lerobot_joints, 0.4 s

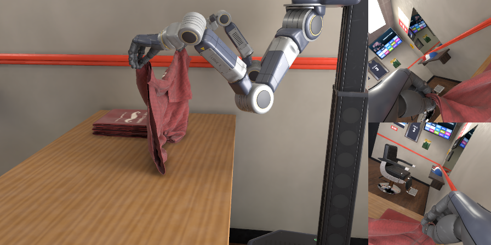R joints 16 44 -27 106 19 -79 23, 594 -103 1168, 40 28 -88, 90 5 42, 0, tips 15 41 125, 23 51 126, 2 49 125, -12 47 122, -27 48 109. L joints 51 48 -7 83 63 -84 -42, 564 431 1162, 51 -18 -84, -79 29 -54, 0, tips 14 -47 124, 23 -57 127, 4 -47 125, -12 -47 122, -27 -49 110. Torso joints 659. Base. Camera 119 1511 1309, 26 -92 -28, -96 -27 0
{"right_j1.pos": 16.2, "right_j2.pos": 44.0, "right_j3.pos": -26.9, "right_j4.pos": 105.6, "right_j5.pos": 19.3, "right_j6.pos": -79.2, "right_j7.pos": 22.6, "right_grip.pos": 0, "right_thumb_x.pos": 14.6, "right_thumb_y.pos": 41.0, "right_thumb_z.pos": 124.6, "right_index_x.pos": 22.8, "right_index_y.pos": 50.9, "right_index_z.pos": 125.8, "right_middle_x.pos": 1.6, "right_middle_y.pos": 49.4, "right_middle_z.pos": 125.3, "right_ring_x.pos": -12.3, "right_ring_y.pos": 47.0, "right_ring_z.pos": 121.6, "right_little_x.pos": -27.5, "right_little_y.pos": 48.5, "right_little_z.pos": 109.4, "left_j1.pos": 51.1, "left_j2.pos": 48.1, "left_j3.pos": -7.2, "left_j4.pos": 83.4, "left_j5.pos": 63.3, "left_j6.pos": -83.6, "left_j7.pos": -42.1, "left_grip.pos": 0, "left_thumb_x.pos": 14.5, "left_thumb_y.pos": -46.9, "left_thumb_z.pos": 124.4, "left_index_x.pos": 23.0, "left_index_y.pos": -57.3, "left_index_z.pos": 127.3, "left_middle_x.pos": 4.1, "left_middle_y.pos": -47.0, "left_middle_z.pos": 124.8, "left_ring_x.pos": -12.3, "left_ring_y.pos": -47.0, "left_ring_z.pos": 121.5, "left_little_x.pos": -27.1, "left_little_y.pos": -48.9, "left_little_z.pos": 109.7, "t1.pos": 659.5, "forward.pos": 0.0, "left.pos": 0.0, "turn_left.pos": 0.0}

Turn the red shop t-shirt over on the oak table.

{"right_j1.pos": 16.5, "right_j2.pos": 43.5, "right_j3.pos": -26.6, "right_j4.pos": 108.0, "right_j5.pos": 19.0, "right_j6.pos": -81.3, "right_j7.pos": 23.5, "right_grip.pos": 0, "right_thumb_x.pos": 19.6, "right_thumb_y.pos": 78.0, "right_thumb_z.pos": 104.8, "right_index_x.pos": 17.7, "right_index_y.pos": 27.8, "right_index_z.pos": 113.8, "right_middle_x.pos": 4.6, "right_middle_y.pos": 38.7, "right_middle_z.pos": 119.2, "right_ring_x.pos": -12.4, "right_ring_y.pos": 47.4, "right_ring_z.pos": 121.7, "right_little_x.pos": -27.5, "right_little_y.pos": 48.4, "right_little_z.pos": 109.4, "left_j1.pos": 53.0, "left_j2.pos": 51.0, "left_j3.pos": -6.2, "left_j4.pos": 80.0, "left_j5.pos": 65.3, "left_j6.pos": -86.7, "left_j7.pos": -43.8, "left_grip.pos": 0, "left_thumb_x.pos": 20.4, "left_thumb_y.pos": -83.8, "left_thumb_z.pos": 103.8, "left_index_x.pos": 18.9, "left_index_y.pos": -31.7, "left_index_z.pos": 115.8, "left_middle_x.pos": 5.0, "left_middle_y.pos": -38.3, "left_middle_z.pos": 119.6, "left_ring_x.pos": -12.3, "left_ring_y.pos": -47.0, "left_ring_z.pos": 121.5, "left_little_x.pos": -27.0, "left_little_y.pos": -48.8, "left_little_z.pos": 109.7, "t1.pos": 659.5, "forward.pos": 0.1, "left.pos": 0.0, "turn_left.pos": 0.0}
